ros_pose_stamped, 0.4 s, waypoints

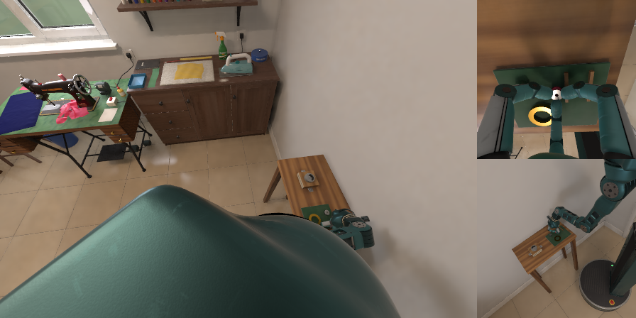R 480 -185 22, 0 1 -100, -95 -31 0, 15, tips 0 -16 136, 14 8 136, -13 7 136. Base. Camera 79 47 847, 37 36 -85, 69 -72 0
pose: {position: {x: 0.4803, y: -0.1846, z: 0.0223}, orientation: {x: -0.809, y: 0.588, z: 0.002, w: 0.004}}
gripper: {position: 0.0147}
thumb: {thumb_x: 0.0000, thumb_y: -0.0157, thumb_z: 0.1361}
index: {index_x: 0.0143, index_y: 0.0083, index_z: 0.1363}
middle: {middle_x: -0.0128, middle_y: 0.0074, middle_z: 0.1363}
base: {forward: 0.0000, left: 0.0000, turn_left: 0.000}

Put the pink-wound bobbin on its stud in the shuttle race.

pose: {position: {x: 0.4805, y: -0.1848, z: 0.0358}, orientation: {x: -0.809, y: 0.588, z: 0.002, w: 0.004}}
gripper: {position: 0.0000}
thumb: {thumb_x: 0.0000, thumb_y: -0.0135, thumb_z: 0.1347}
index: {index_x: 0.0101, index_y: 0.0060, index_z: 0.1336}
middle: {middle_x: -0.0087, middle_y: 0.0051, middle_z: 0.1334}
base: {forward: -0.0002, left: 0.0000, turn_left: 0.000}
